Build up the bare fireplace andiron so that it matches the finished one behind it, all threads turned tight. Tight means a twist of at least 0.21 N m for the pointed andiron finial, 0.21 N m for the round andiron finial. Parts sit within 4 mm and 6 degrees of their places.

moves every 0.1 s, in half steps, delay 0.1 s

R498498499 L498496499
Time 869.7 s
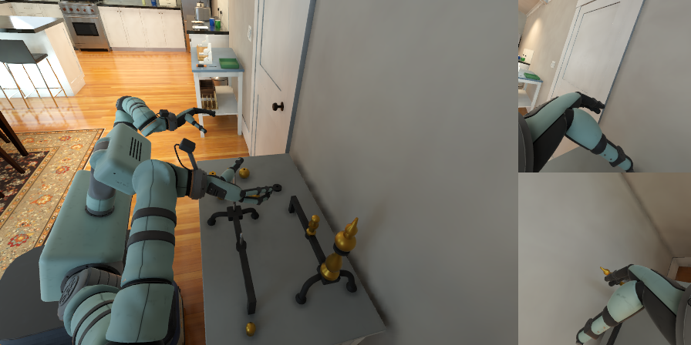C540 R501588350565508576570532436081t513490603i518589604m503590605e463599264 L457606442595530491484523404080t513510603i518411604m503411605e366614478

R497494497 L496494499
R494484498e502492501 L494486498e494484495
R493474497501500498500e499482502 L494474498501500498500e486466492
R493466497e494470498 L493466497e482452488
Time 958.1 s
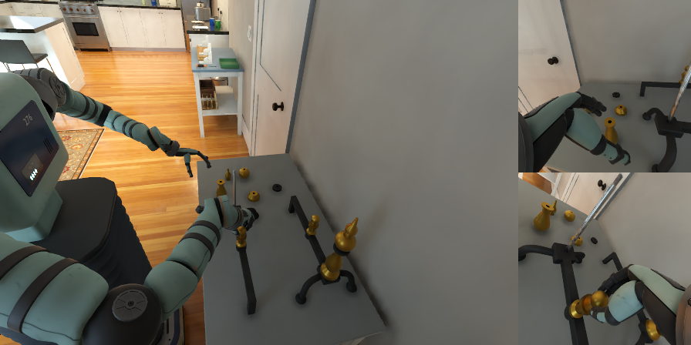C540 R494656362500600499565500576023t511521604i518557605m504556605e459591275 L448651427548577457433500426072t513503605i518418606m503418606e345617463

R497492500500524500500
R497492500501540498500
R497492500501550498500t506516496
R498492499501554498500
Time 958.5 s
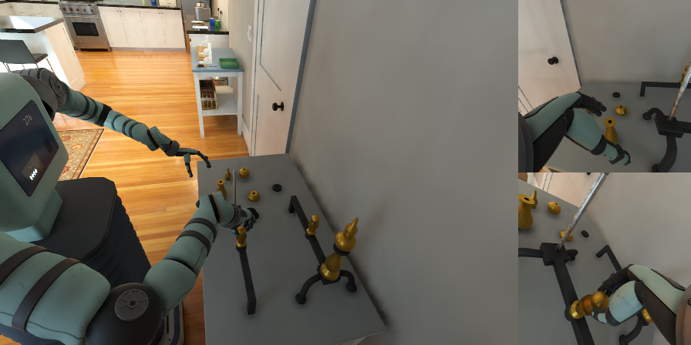C540 R494656362500600500582500557023t508521604i518556605m504557605e458595278 L448651427548577457433500426072t513503605i518418606m503418606e345617463

R498494499500556500500t509516496m500493498
R498494499500550500500
R498498496498528499500
hold
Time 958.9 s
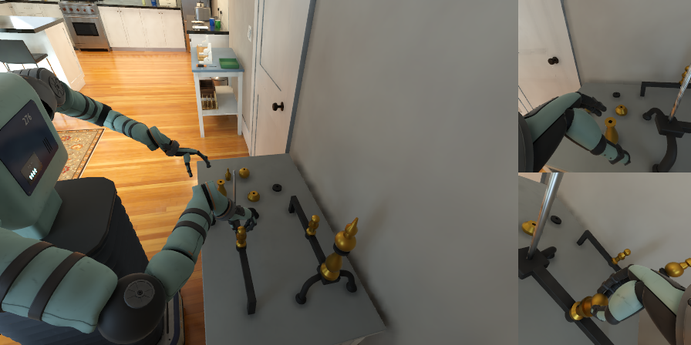C540 R494655363500600500596500527019t513523604i518554605m503557605e457598283 L448651427548576457433500426072t513503605i518418606m503418606e345617463

R499500494500502500500
hold
R499502494500506500500
R499502494500524500500
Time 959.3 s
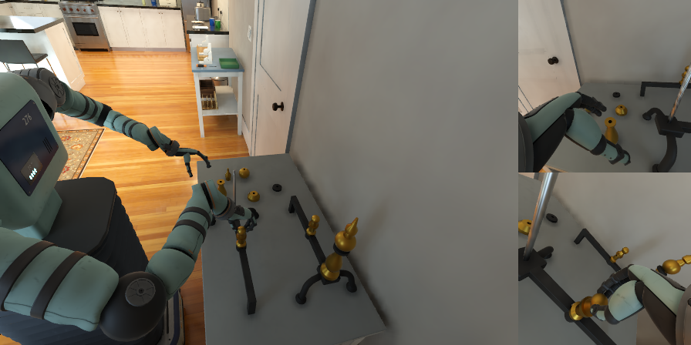C540 R494655362500600500597500526019t513523604i518554605m503556605e457598283 L448651427548577457433500426072t513503605i518418606m503418606e345617463

R499502494500540500500
R498502496500550500500e495514537
R498502493498554499500t502512497
R499502492498556499500m500493498
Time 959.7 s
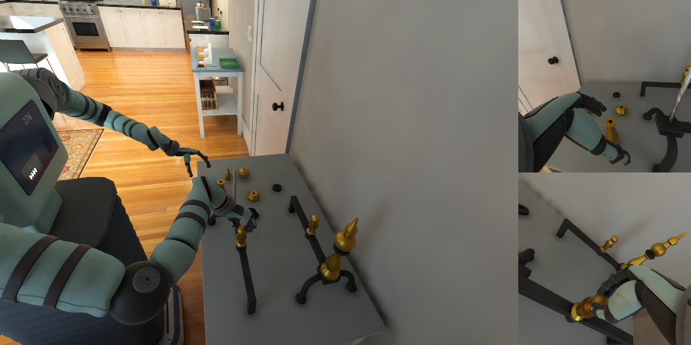C540 R494655363500600500600500496016t515526603i518552604m503557605e457601289 L448651427548577457433500426072t513503605i518418606m503418606e345617463

R498502490500548500500t500510497m500492497
R495502491499528502500
R493502489
Rt500509497
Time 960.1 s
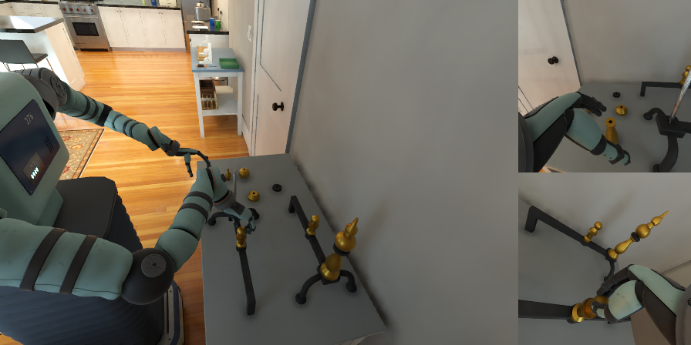C540 R495655363500600500595500468014t515527603i518550604m504557605e455604296 L448651427548577457433500426072t513503605i518418606m503418606e345617463

hold
Rt499509497
hold
hold
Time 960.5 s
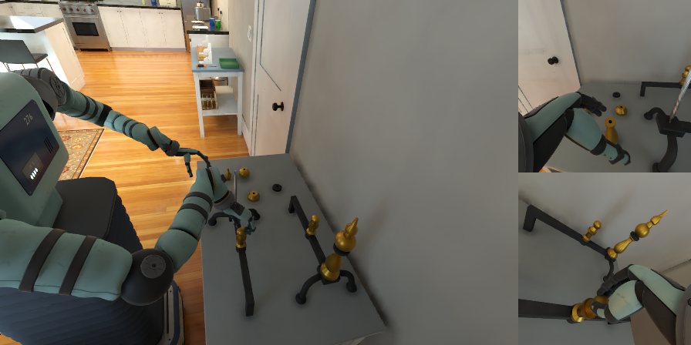C540 R494655363501600500595499468014t514527603i518550604m504557605e455604297 L448651427548577457433500426072t513503605i518418606m503418606e345617463

hold
hold
Rt498508498
hold
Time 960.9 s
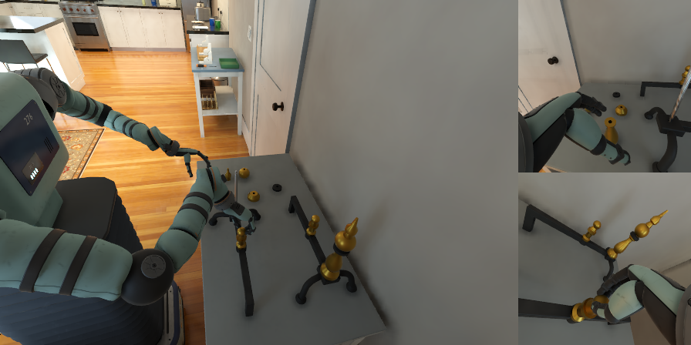C540 R495655362501600500595499468014t514527603i517551604m503557605e455604297 L448651427548577457433500426072t513503605i518418606m503418606e345617463

Rt499505499i500495499m500494498
Rt500501500i500499500m500498500
Rt500499500i500501500m500501500
R494504495502498501500t500498500i500502500
R494504495504496501500t500497500i500502500m500501500
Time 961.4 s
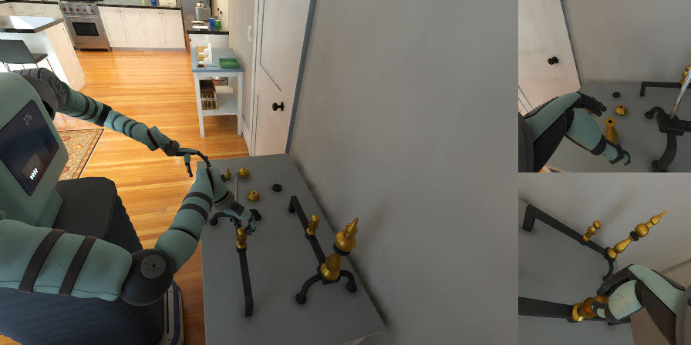C540 R494655362501600500595499468017t514527603i518553605m504560606e455604296 L448651427548577457433500426072t513503605i518418606m503418606e345617463

R496504492514492499500t500497500i500502500m500501500
R496504489523486493500t500492501i499508500m500505500
R495504491528482494500t499490501i499513500m500508499
R496502492529482495500t499491501i499514500m500508499e498496442
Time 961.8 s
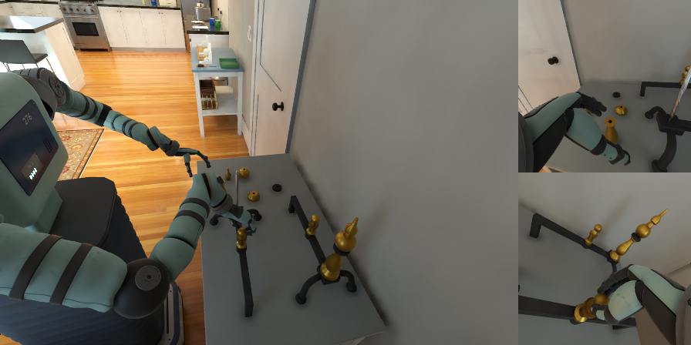C540 R494655362503600509596499474024t514523603i518556605m504562605e455605290 L448651427548577457433500426072t513503605i518418606m503418606e345617463

R498500493529482495500i500507500m500502500
R498500493529480495500t499497500i500501500m500498500
R499500494530480498500i500498500
R499498494530482498500m500498500
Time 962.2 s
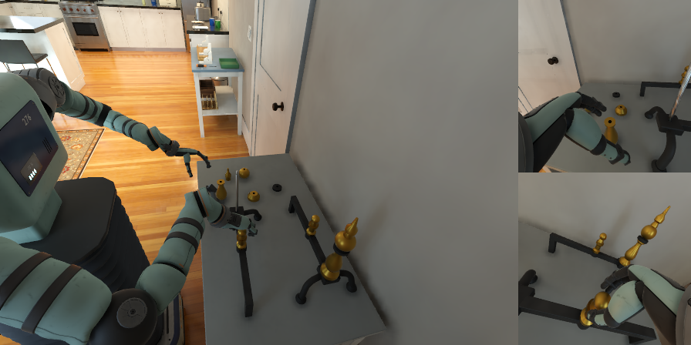C540 R494656361504595531599500488041t513514604i517568605m504568605e453604278 L448651427548577457433500426072t513503605i518418606m503418606e345617463

R499498494530482498500t500499500
R499500494530482498500
R499500494530482501500
R499500494529484503500
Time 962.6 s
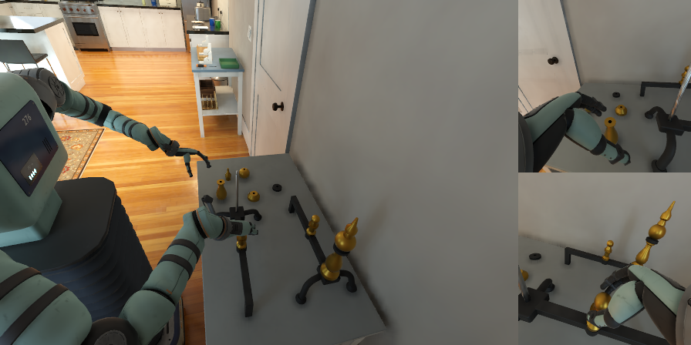C540 R494656361499586551600500501040t513513604i517566605m504566605e450605268 L448651427548577457433500426072t513503605i518418606m503418606e345617463

R499498494524486502500
R500498497517490501500
R500498497510494500500
hold
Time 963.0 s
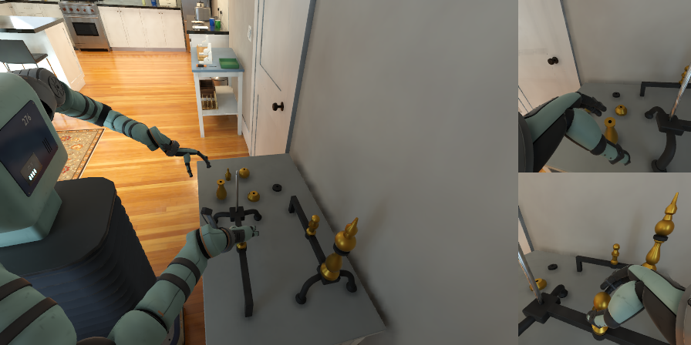C540 R494656361492575566599500513040t513513604i517566605m504566605e448605262 L448651427548577457433500426072t513503605i518418606m503418606e345617463

hold
hold
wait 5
R499500502
hold
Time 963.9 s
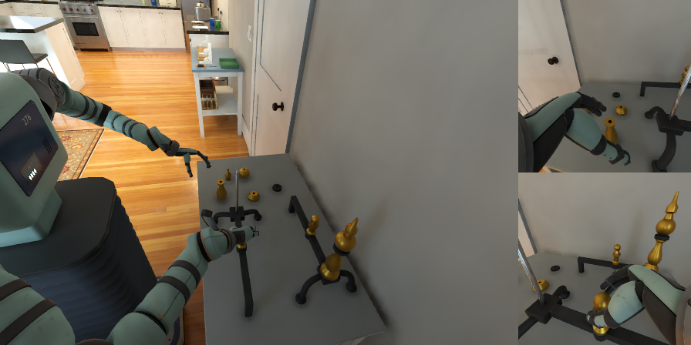C540 R494656361491574566599500513040t513513604i517566605m504566605e448605262 L448651427548577457433500426072t513503605i518418606m503418606e345617463

hold
hold
R499498494t500504500i500497500m500497500
R501498493t500505500i500496500m500495500
Ri500496500
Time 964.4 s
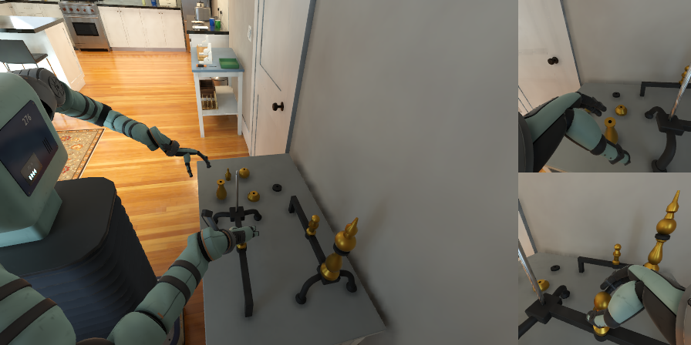C540 R494656361491574566599500513037t513515604i517565605m504564605e447605262 L448651427548577457433500426072t513503605i518418606m503418606e345617463

R498496499500502500500t500504500i501496500m500496500
Rt500503500i501496500m500496500
Rt500503500i500496500m500496500
Rt500504500i500496500m500496500
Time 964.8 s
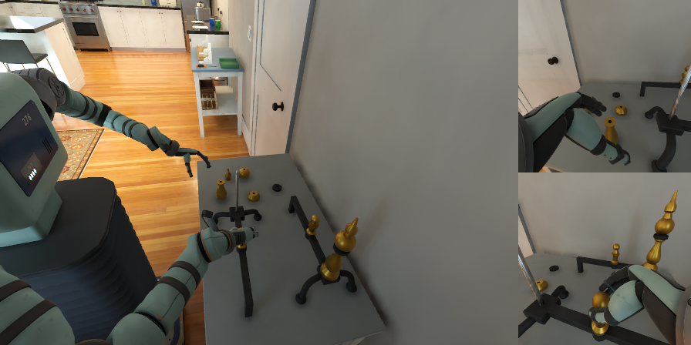C540 R494656360492574566599500512029t513519604i518560605m504559605e447605262 L448651427548577457433500426072t513503605i518418606m503418606e345617463

Rt500499500i500497500m500496500
R498498499i500497500m500501500
R498498499500502500500i500496500m500501500
R496498499500512500500t500501500i500501500m500499500e495510503
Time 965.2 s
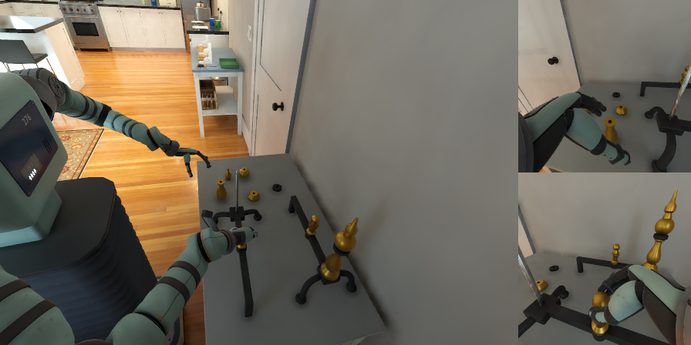C540 R494656360492574566599500512026t513518604i518556605m504557605e447606262 L448651427548577457433500426072t513503605i518418606m503418606e345617463

R496498499500522500500t500510498i500496499m500496499
R493498499500530500500t501516497i499492498m500494499
R493498499500534500500t501517495i499490497m500494498
R496498499500536500500t502518495i499488496m500492497
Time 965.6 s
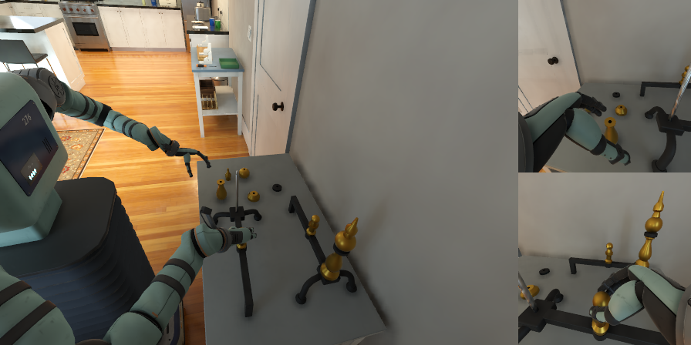C540 R494656361504574567600500494022t512522604i518556605m503557606e443613264 L448651427548577457433500426072t513503605i518418606m503418606e345617463

R497498497500534500500t503519493i499486495m500490496
R497498497498522499500t505522492i499485494m500489495
R498498496t506525491i499483494m501488495
R499498494500502500500t508525490i498483493
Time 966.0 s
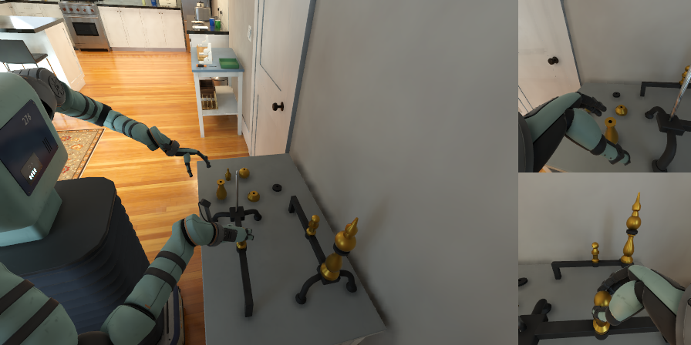C540 R494656361517575564597500475020t509524603i519555605m503557606e439619268 L448651427548577457433500426072t513503605i518418606m503418606e345617463

hold
R497496495500504500500m500488495
R497496495500518500500
R495498493500528500500e483528527
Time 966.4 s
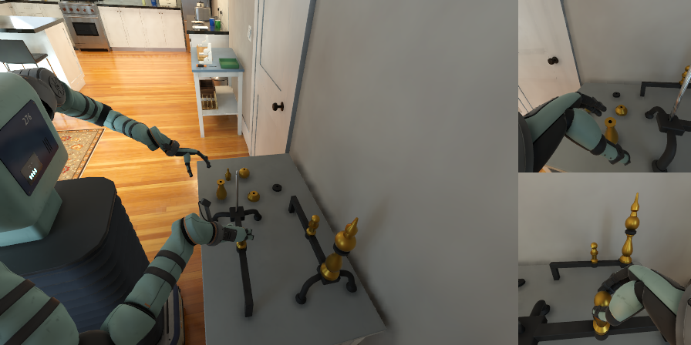C540 R494656361518575564596500473020t509524603i517555605m503557606e438621270 L448651427548577457433500426072t513503605i518418606m503418606e345617463

R495498493500522500500
Rt510525490
hold
hold
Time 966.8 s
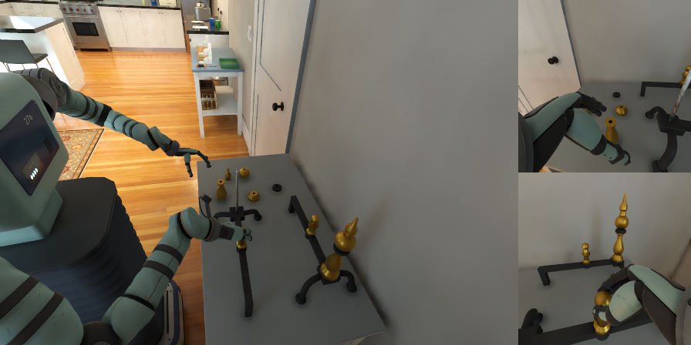C540 R494656361526574561592500461018t511524603i517554604m503556605e436624273 L448651427548577457433500426072t513503605i518418606m503418606e345617463

hold
R494496495500516500500
R494496495500530500500
R494496495500522503500
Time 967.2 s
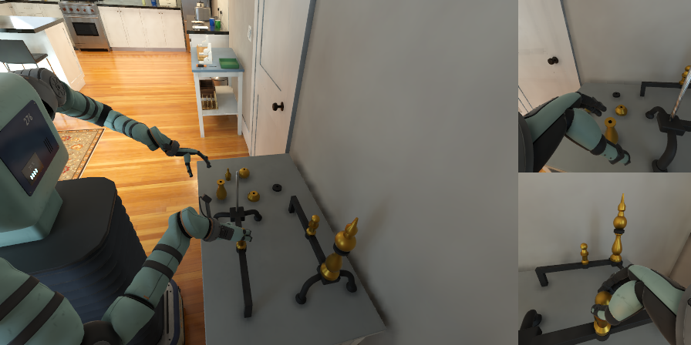C540 R494656361531574559589499454018t511524603i517554604m503557605e433627277 L448651427548577457433500426072t513503605i518418606m503418606e345617463

hold
R492498494500502500500t499515494m501486494
Rt496513494i501488496m501491497
hold
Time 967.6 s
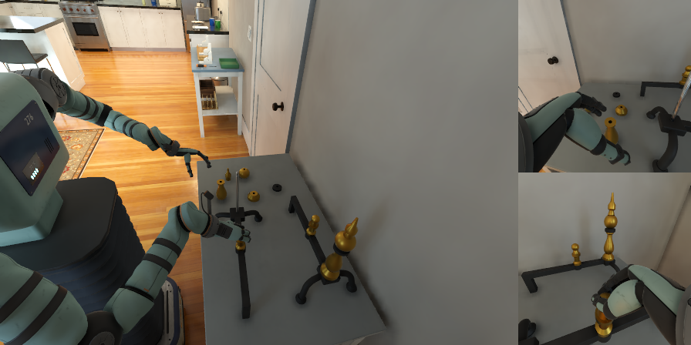C540 R495656361535574557585500448005t521535600i516550603m503554605e432628278 L448651427548577457433500426072t513503605i518418606m503418606e345617463

Rt496517493i500485495m501488496
hold
Rt497515493
Rt496506498i499495498m500492497
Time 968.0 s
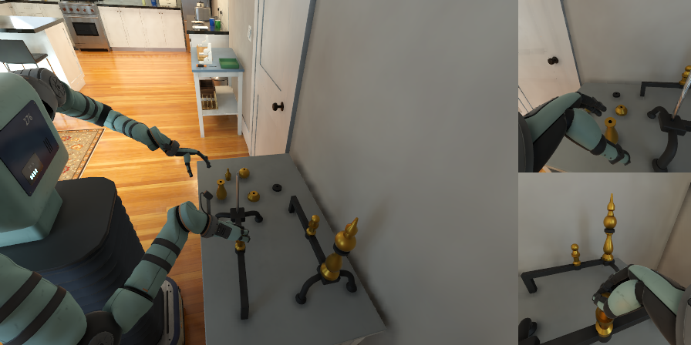C540 R494656361535574557585499448001t521537600i518547603m504555606e432628278 L448651427548577457433500426072t513503605i518418606m503418606e345617463

Rt493489503i500509501m500503499
Rt492477504i500518502m500509499
R494498498500496500500t492475503i500518501m500510499
R497498497t493478501i499515501m500509500
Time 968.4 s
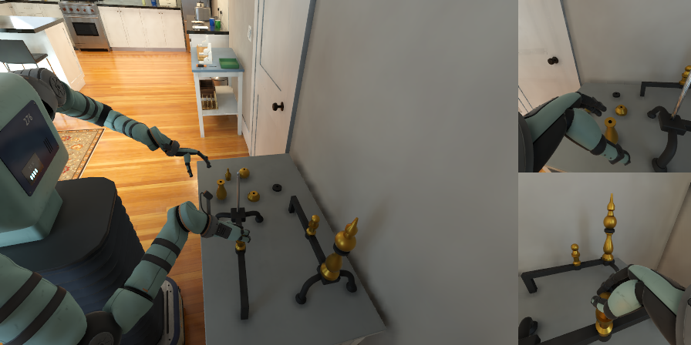C540 R494656361535574557585500448016t517529603i518555604m503559605e432628278 L448651427548577457433500426072t513503605i518418606m503418606e345617463

R500498497502496501500t498491500i500505500m500504500
R501498498502488501500t500499500m500501500
R503498497500478500500i500498500m500499500e524472468
R501498496500470500500t501502500
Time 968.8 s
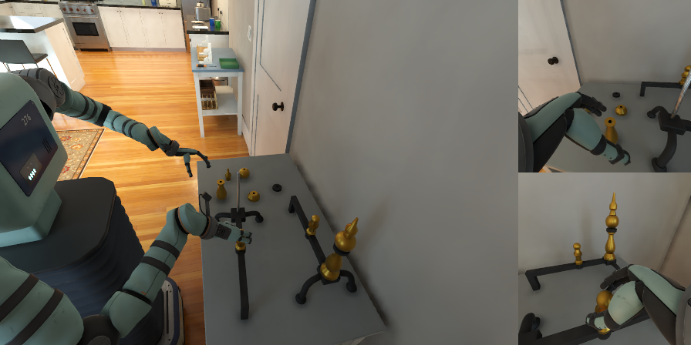C540 R494656361531574560589500454043t512511604i518567605m503567605e435625274 L448651427548577457433500426072t513503605i518418606m503418606e345617463

R501498496500468500500
R501498496500468500500
R503496497500468500500
R503496497500468500500
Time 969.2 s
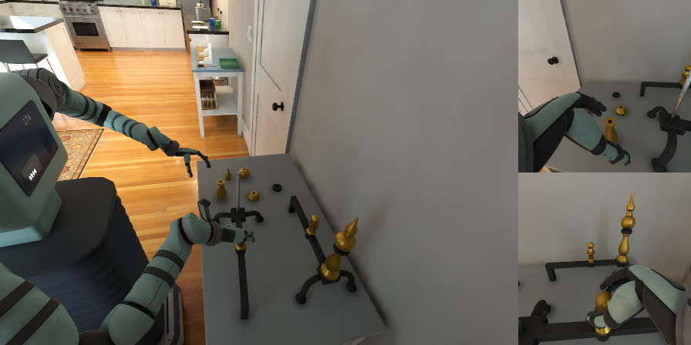C540 R494656360518575564596500474041t513512604i518566605m503566605e439620268 L448651427548577457433500426072t513503605i518418606m503418606e345617463

R501496498502468501500
R501496498502468501500
R503496500500470500500
R503496497500474500500e528456491
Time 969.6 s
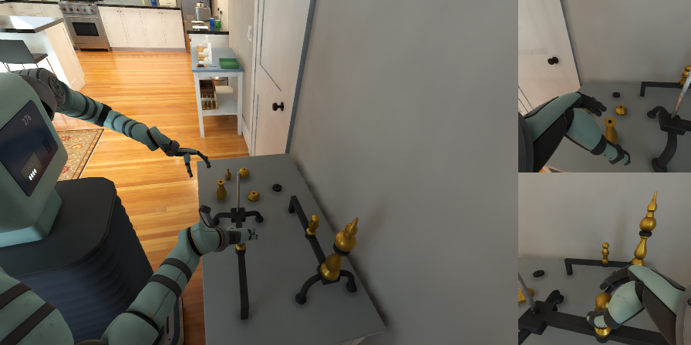C540 R494656360500574567600500500041t513512604i518566605m503566605e445609263 L448651427548577457433500426072t513503605i518418606m503418606e345617463

R503496497500480500500
hold
R498498499500496500500
hold
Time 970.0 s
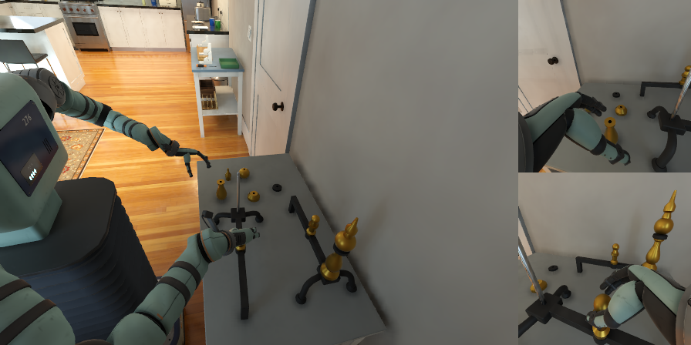C540 R495656360492574566599500512041t513512604i518566605m503566605e448604262 L448651427548577457433500426072t513503605i518418606m503418606e345617463

hold
hold
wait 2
R495496491
R493496484
